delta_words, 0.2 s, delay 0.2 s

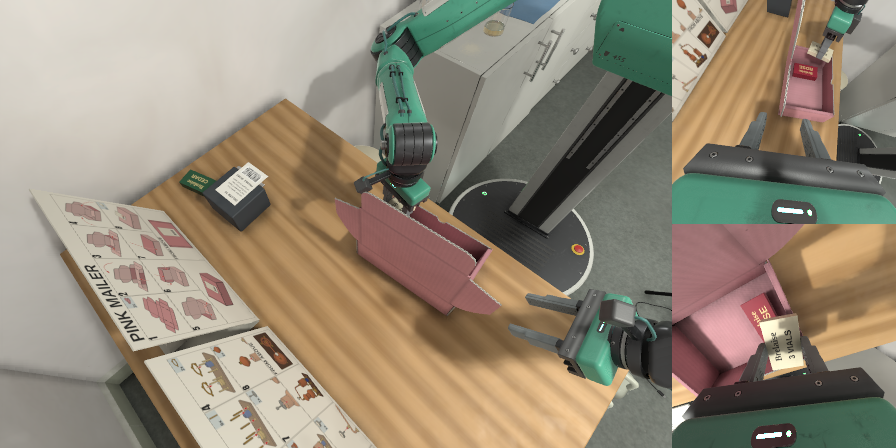R 98 662 416, -2 100 2, -58 -3 81, 49. L 268 555 140, -54 71 46, 63 -2 78, 50. Base. Camera 770, -5 87 49, 100 6 0

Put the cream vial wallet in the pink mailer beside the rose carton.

R right 56 near 79 ccw 16 close 5 L right 1 near 1 B500500500
